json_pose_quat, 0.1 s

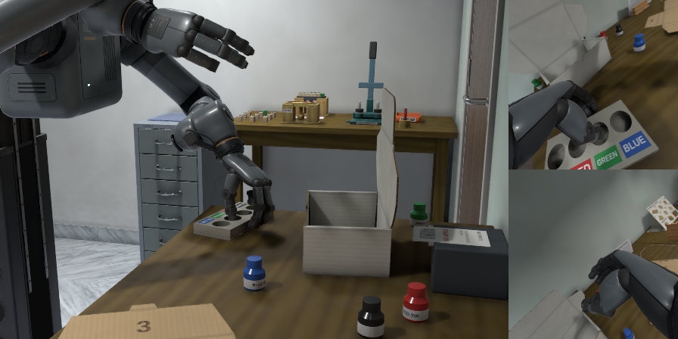R 472 -335 1162, 80 38 -46, 43 -90 1, 40, tips 16 18 124, 26 75 124, 6 75 124, -13 40 67. L 445 -87 825, -8 -17 -98, -92 39 0, 32, tips 17 -23 123, 26 -72 125, 6 -71 125, -13 -40 67. Base. Camera 617 -1229 1192, -13 97 -22, 99 13 -1
{"right": {"position": [0.472, -0.335, 1.162], "rotation": [0.111, -0.832, -0.193, -0.509], "gripper": 0.040, "thumb": [0.016, 0.018, 0.124], "index": [0.026, 0.075, 0.124], "middle": [0.006, 0.075, 0.124], "ring": [-0.013, 0.040, 0.067]}, "left": {"position": [0.445, -0.087, 0.825], "rotation": [0.080, 0.549, -0.831, 0.051], "gripper": 0.032, "thumb": [0.017, -0.023, 0.123], "index": [0.026, -0.072, 0.125], "middle": [0.006, -0.071, 0.125], "ring": [-0.013, -0.040, 0.067]}, "base": [0.000, 0.000, 0.000]}

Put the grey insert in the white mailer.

{"left": {"position": [0.445, -0.086, 0.825], "rotation": [0.080, 0.549, -0.830, 0.052], "gripper": 0.025, "thumb": [0.017, -0.027, 0.123], "index": [0.026, -0.067, 0.125], "middle": [0.006, -0.065, 0.125]}}
